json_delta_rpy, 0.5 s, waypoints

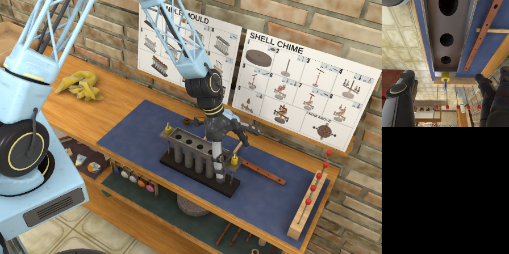R 652 -135 174, 18 -39 -90, 92 38 2, 148, tips 0 -87 179, 30 122 159, 0 84 180, -30 122 159. Camera 79 -702 1078, 42 58 -70, 82 -57 1

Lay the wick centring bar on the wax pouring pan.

{"arm": {"position": {"x": 0.6, "y": 0.3, "z": 9.4}, "grip": 0.92, "thumb": {"thumb_x": 0.0, "thumb_y": 5.0, "thumb_z": -2.6}, "index": {"index_x": 0.0, "index_y": 1.7, "index_z": -1.8}, "middle": {"middle_x": 0.0, "middle_y": -5.8, "middle_z": -1.7}, "ring": {"ring_x": 0.0, "ring_y": 3.6, "ring_z": -2.3}}}
